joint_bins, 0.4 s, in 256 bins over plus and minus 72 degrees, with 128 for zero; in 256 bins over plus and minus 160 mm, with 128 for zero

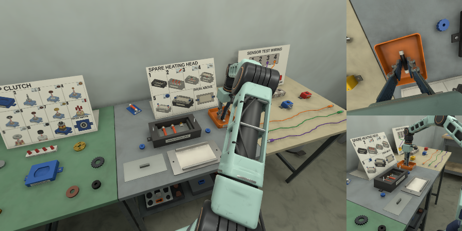R joints 40 60 11 58 -10 63 -29, 571 -370 27, 0 0 -100, 0 100 0, 19. Torso joints 357. Base. Camera 0 110 649, 71 -22 -67, -30 -95 0

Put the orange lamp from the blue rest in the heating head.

128 127 128 128 128 129 128 51 128 128 128 128
